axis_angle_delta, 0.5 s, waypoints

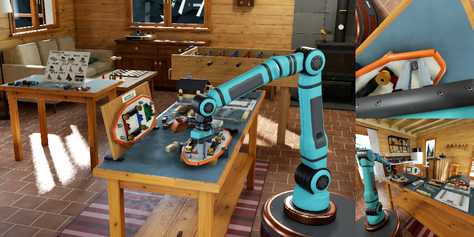R 656 189 53, 1 0 -100, 75 66 0, 15. Base. Camera 965 1904 735, -11 -95 -28, -99 12 0

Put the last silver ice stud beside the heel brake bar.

position: 0.0 0.0 -0.1; rotation: 0.25 0.95 0.17 0.1; gripper: 2.6
base: 0.0 0.0 0.0
